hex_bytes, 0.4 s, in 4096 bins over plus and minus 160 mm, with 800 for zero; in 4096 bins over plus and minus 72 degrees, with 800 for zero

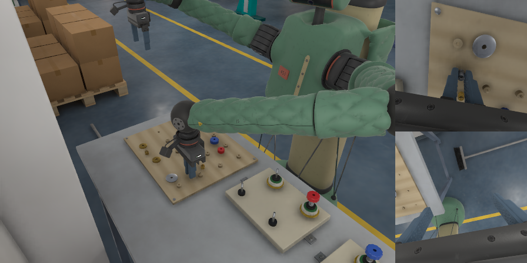R -239 407 1179, 0 100 0, -51 0 86, 110. L -42 647 672, 0 100 0, -52 0 86, 12. Camera 1497, -2 59 81, 100 3 0

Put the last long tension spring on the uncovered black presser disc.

800800800800800800000701718559800800800E91
